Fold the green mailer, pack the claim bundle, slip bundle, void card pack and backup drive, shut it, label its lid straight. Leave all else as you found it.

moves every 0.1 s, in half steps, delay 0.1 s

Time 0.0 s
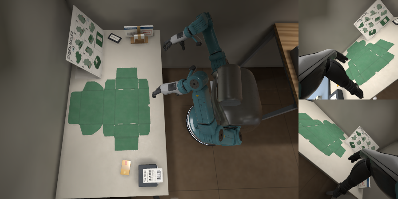C571 R545740417500600500400500497096t515488623i521606624m504606625e597737468 L527712330500600500600500503096t515512623i521394624m504394625e578709281

hold
E505510
E515532
E525555
E529562
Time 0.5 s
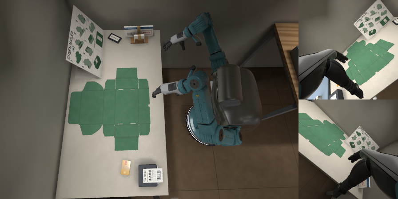C571 R545740417500600500400500497096t515488623i521606624m504606625e597737468 L527712330500600500600500503096t515512623i521394624m504394625e578709281

E522547
hold
hold
hold
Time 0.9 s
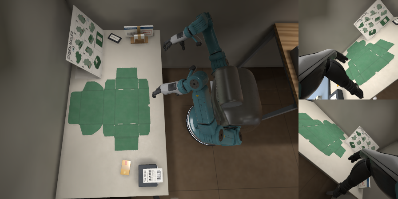C571 R545740417500600500400500497096t515488623i521606624m504606625e597737468 L527712330500600500600500503096t515512623i521394624m504394625e578709281

hold
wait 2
R491524476500496500500 L507534474500504500500
R481548452500490500500 L515568450500506500500
R476558437500488500500 L516584436500508500500
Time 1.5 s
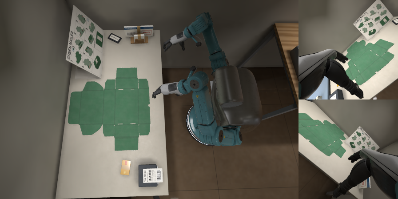C571 R543745412500600500400500494096t515488623i521606624m504606625e595738468 L528719325500600500600500500096t515512623i521394624m504394625e576713270

R477558439500488500500 L518582438500508498500
R479560443500488500500 L519582442500508498500e500550406
R479560441500488500500 L517582440500508498500e510550410
R479558441500488500500 L517582440500508498500
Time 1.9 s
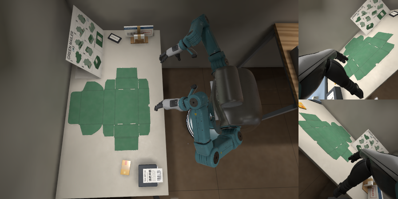C571 R539756401500600501401500486096t515488623i521606624m504606625e588739465 L531735314499600500600501495096t515512623i521394624m504394625e576724250

R479554445498490500500 L517584440500508498500
R487534466498494500500 L517582440500508498500
L517580440500508500500
L519580442500508500500
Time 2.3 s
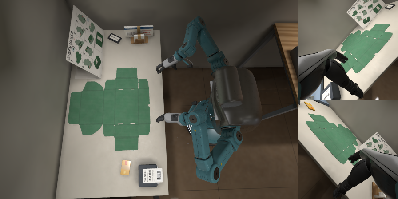C571 R536766392500600500402500480096t515488623i521606624m504606625e584741462 L535753301500600500599500489096t515512623i521394624m504394625e581737233

L517576446500506498500
L509548466500504498500
L504518488
hold
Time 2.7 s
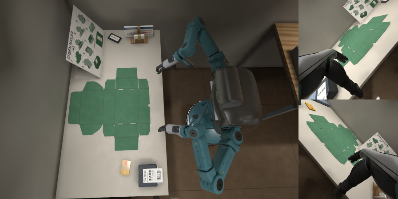C571 R536765392500600500402500480096t515488623i521606624m504606625e584741462 L538766292500600500599500485096t515512623i521394624m504394625e586746225

hold
L498498500
R500496500 L500494500
R502488500e500494498 L502486500e500490500
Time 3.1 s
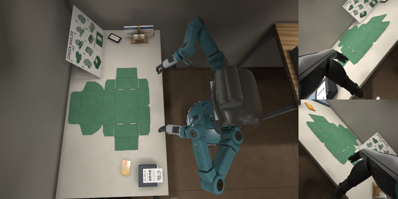C571 R536765392500600500402500480096t515488623i521606624m504606625e584741462 L538765292500600500599500485096t515512623i521394624m504394625e586745225

R502478500500500502500e500490498 L502478500e502488504
R502470500e500484496 L502472500500500502500e502484506
R502466500e502476494 L502466500e504476506
R502460500e500474492 L500460500e502474508
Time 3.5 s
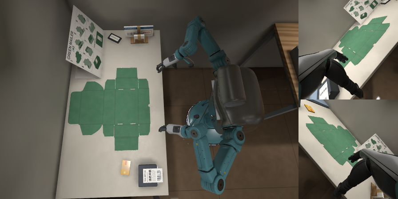C571 R536760392499600500402499480096t515488623i521606624m504606625e584737461 L539760292499600500599501485096t515512623i521394624m504394625e587741226

R500452500e502470492 L500452500e504466510
R502450500e504466492 L502450500e506464510
R502452500e506464492 L502450500e506462510
R500460500e506466494 L500460500e508466506
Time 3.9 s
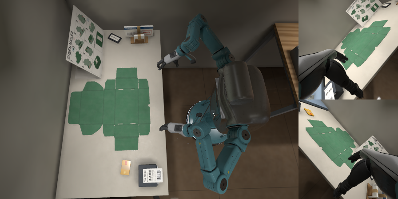C571 R537749392499600500402499480096t515488623i521606624m504606625e585730460 L539750292499600500599501485096t515512623i521394624m504394625e588734228

R500462500e506468494 L500462500e508468506
R500460500e508466494 L500460500e510466506
R500454500500500502500e508460494 L500454500e510460506
R500460500e508466494 L500462500e510466504
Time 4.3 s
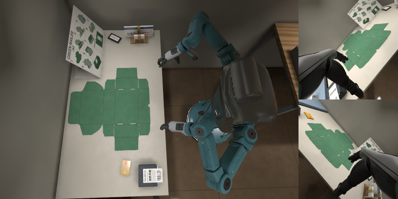C571 R537740392499600500402499480096t515488623i521606624m504606625e587722458 L539740292499600500599501485096t515512623i521394624m504394625e590726229

R500464500e506466494 L500462500e508466506
R500464500e508468494 L500464500e508466506
R500464500e506468494 L500464500e508466506
R500462500e506466494 L500462500e508466506
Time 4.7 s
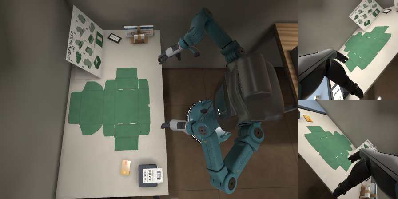C571 R537731392499600500402499480096t515488623i521606624m504606625e588715457 L539731292499600500599501485096t515512623i521394624m504394625e591719231

R500462500e506466494 L500462500e508466506
R500462500e506464494 L500462500e508466506
R500462500e506464494 L500462500e508464506
R500466500e506468494 L500466500e508468506
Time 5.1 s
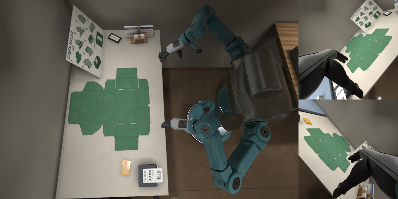C571 R537724392499600500402499480096t515488623i521606624m504606625e590708456 L539724292499600500599501485096t515512623i521394624m504394625e593711232

R500462500e506466494 L498462500e508466506
R500456500e506460492 L500456500e508460508
R500454500e506458492 L500454500e508458508
R498456500e506458492 L500456500e508458508
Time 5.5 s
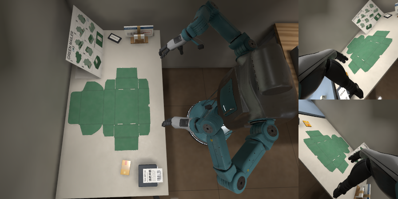C571 R537715392499600500402499480096t515488623i521606624m504606625e591700454 L539715292499600500599501485096t515512623i521394624m504394625e594703234

R498458500e506460492 L498456500e508458506
R500460500e504464492 L498462500e506464506
R500468500e504470494 L500468500e504472506
R498466500e504468494 L500466500e506468506
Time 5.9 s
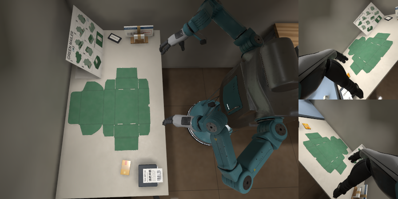C571 R536706392499600500402499480096t515488623i521606624m504606625e592692453 L539706292499600500599501485096t515512623i521394624m504394625e596695235

R498460500500500500500e504464492 L500460500e506462506
R500462500e504466492 L500460500e506464506
R500460500e504466492 L498462500e504466508
R500458500e504462492 L498458500e504462508
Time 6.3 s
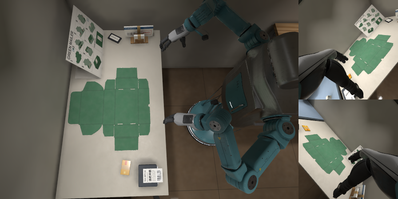C571 R536698392499600500402499480096t515488623i521606624m504606625e593685452 L539698292499600500599501485096t515512623i521394624m504394625e597688236

R500458500e502462492 L500458500e504462508
R500460500500500498500e502466492 L500460500e504464508
R498462500e502468492 L498462500e502466508
R498468500e500472494 L498468500e502472508
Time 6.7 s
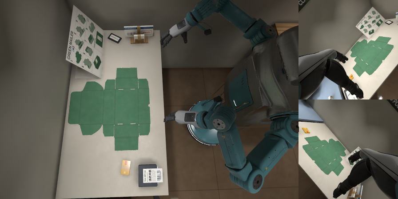C571 R536688392500600500402500480096t515488623i521606624m504606625e594677450 L538688292499600500599501485096t515512623i521394624m504394625e598680238

R498476500e502478496 L500476500e502476506
R498482500e500488496 L500482500e500484506
R500490500e496498494 L500490500500500498500e496498508
Re498504498
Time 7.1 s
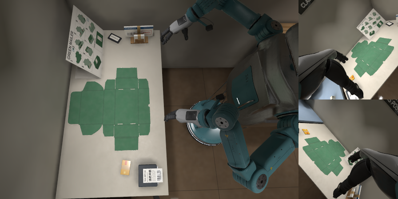C571 R536684392500600500402500480096t515488623i521606624m504606625e594674449 L538685292500600500599500485096t515512623i521394624m504394625e598677239

R498500500
R500498500 L500498500
hold
hold
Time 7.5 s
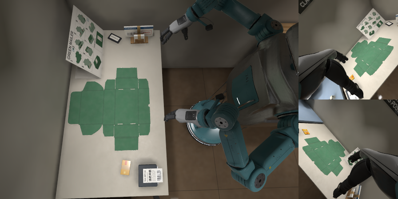C571 R536684392500600500402500480096t515488623i521606624m504606625e593675449 L538684292500600500599500485096t515512623i521394624m504394625e597677239

B502500500
B509500500
B520499500
B531499500
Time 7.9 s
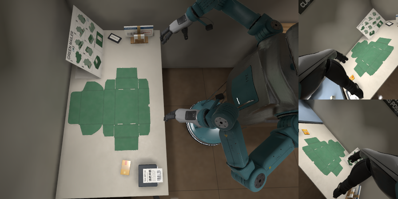C571 R534684392500600500402500480096t515488623i521606624m504606625e589674449 L536684292500600500599500485096t515512623i521394624m504394625e593677240

B542499501
B550499501
B556498500
B561498500
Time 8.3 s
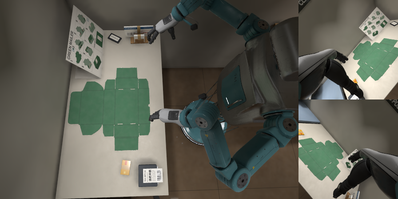C571 R513684392500600500402500480096t515488623i521606624m504606625e568674449 L516684292500600500599500485096t515512623i521394624m504394625e572677239

L498500502 B563498501
B562498501
B560499501
B556499500
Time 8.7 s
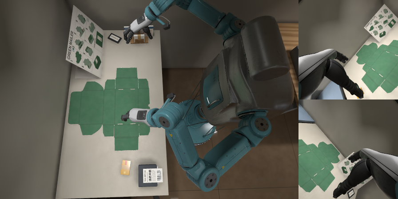C571 R481684392500600500402500480096t515488623i521606624m504606625e539674449 L484684292500600500599500485096t515512623i521394624m504394625e544677239

B549499500
B541499501
B531499501
B520499500
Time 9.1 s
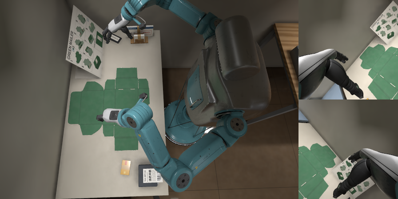C571 R463685391500600500402500480096t515488623i521606624m504606625e520674448 L466685291501600500599499486096t515512623i521394624m504394625e525677239

B509499500
hold
hold
hold
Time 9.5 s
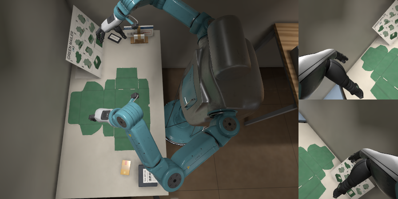C571 R461684391500600500402500480096t515488623i521606624m504606625e518674449 L464684292500600500599500486096t515512623i521394624m504394625e523677239

hold
hold
hold
hold
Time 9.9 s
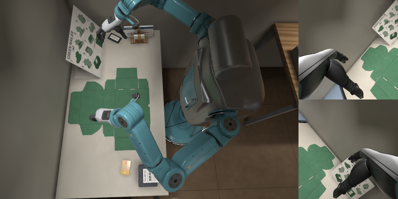C571 R460684391500600500402500480096t515488623i521606624m504606625e518674449 L463684292500600500599500486096t515512623i521394624m504394625e523677239

R498544502502502498500 L498546496498498498500
R494590506504506496500 L494590494496494496500
R492612508504506496500 L494610492496492496500
R494608508504506496500 L496608492496494496500
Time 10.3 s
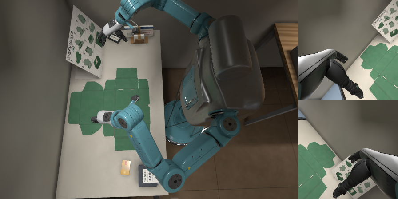C571 R459700392502600502402502483096t515488623i521606624m504606625e519682451 L462700290503600498599497489096t515512623i521394624m504394625e524685237

R496608506504506496500 L496608492496494496500
R494608506504506496500 L496606492496492496500
R492608506504506494500e508538504 L494608492496492494500e512540492
R492606508504506494500 L494608492496494494500
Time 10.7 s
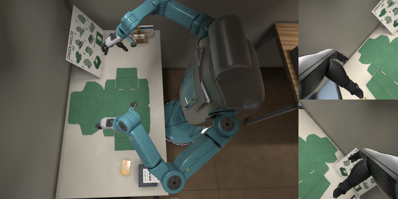C571 R458720394505600505401506487096t515488623i521606624m504606625e521692452 L462720289506600496600494494096t515512623i521394624m504394625e527695235

R494608508504506496500 L494608492496494496500
R496608506504506496500 L496608492496494496500
R494608506504506496500 L496608492496494496500
R494608506504506496500 L494606492496492496500
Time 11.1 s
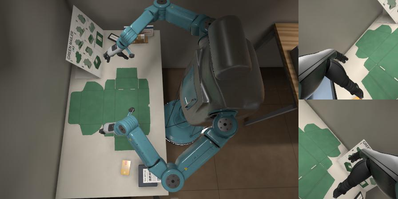C571 R457743395509599508401510492096t515488623i521606624m504606625e522701451 L461743287510599493599490499096t515512623i521394624m504394625e529705236

R494606506504506496500e502538484 L494608494496494498500
R496606506504506498500e502536484 L496608494496494498500
R496608504502504498500e505540482 L498608494
R496608504502504498500e505544478 L498608496498496498500
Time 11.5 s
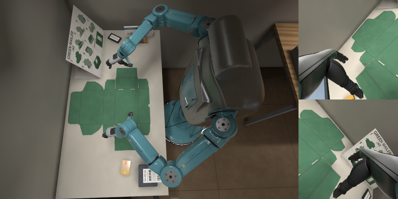C571 R456770397513599510401514497096t515488623i521606624m504606625e522710447 L460770285513599491599487504096t515512623i521394624m504394625e531714239

R498606502e505544476 L498606498
R500600502e507542476 L500600500
R500562502 L500562500
R500522500 L500522500
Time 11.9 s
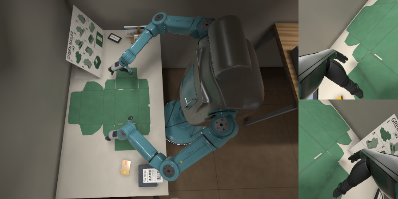C571 R456789397514598511401514498096t515488623i521606624m504606625e523718443 L460789285515598490599486505096t515512623i521394624m504394625e532721244

hold
hold
hold
Le508516504
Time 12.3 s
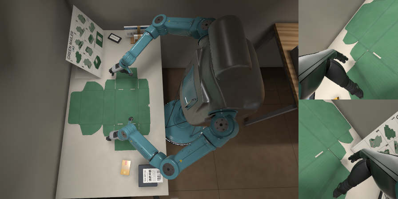C571 R456789397513599511401514498096t515488623i521606624m504606625e523718443 L460789285514599490599486505096t515512623i521394624m504394625e532721244

Le520536513
Le525546521
Le527548525
L500500500e525548529
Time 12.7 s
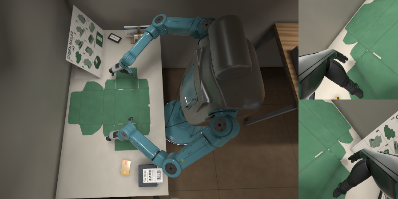C571 R456789397513599511401514498096t515488623i521606624m504606625e524718443 L460789285514599490599486505096t515512623i521394624m504394625e537730248

Le525548535
Le525546541
Le523542545
Le523540549
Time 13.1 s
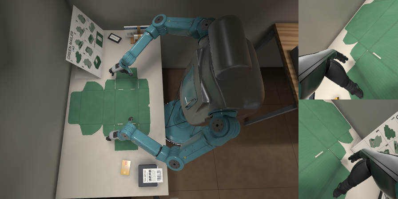C571 R456789397513599511401514498096t515488623i521606624m504606625e523718443 L460789285514599491599486505096t515512623i521394624m504394625e542740256

Le520538555
Le518534559
Le516528561
Le514522562
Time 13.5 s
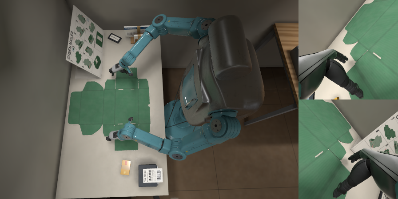C571 R456789397513599511401514498096t515488623i521606624m504606625e523718443 L460789285514599491599486505096t515512623i521394624m504394625e546747268

L500500500e509514546
Le503506520
hold
hold
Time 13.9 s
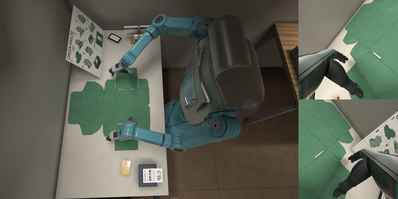C571 R456789397513599511401514498096t515488623i521606624m504606625e523718443 L460789285514599490599486505096t515512623i521394624m504394625e547749274

Re506510498
R500500498e516530492
Re524546487
Re527550483
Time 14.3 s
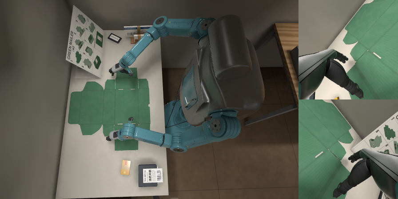C571 R456789397513599511401514498096t515488623i521606624m504606625e526724441 L460789285514599490599486505096t515512623i521394624m504394625e547749274

Re529550479
R500500500e529550473
Re527548469
Re527546465
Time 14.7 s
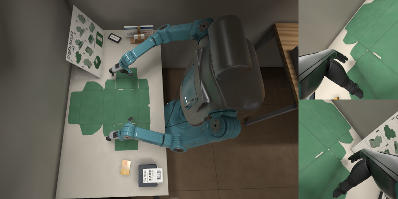C571 R456789397514599511401514498096t515488623i521606624m504606625e532734436 L460789285514599490599486505096t515512623i521394624m504394625e547749274

R500500500e527544459
Re525542453
Re524538447
Re524534443
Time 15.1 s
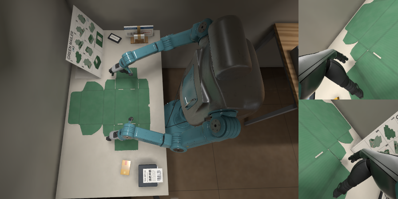C571 R456789397514599510401514498096t515488623i521606624m504606625e538743426 L460789285514599490599486505096t515512623i521394624m504394625e547749274

Re520530439
R500500500e518526437
R500500500e516520438
R500500500e509510460
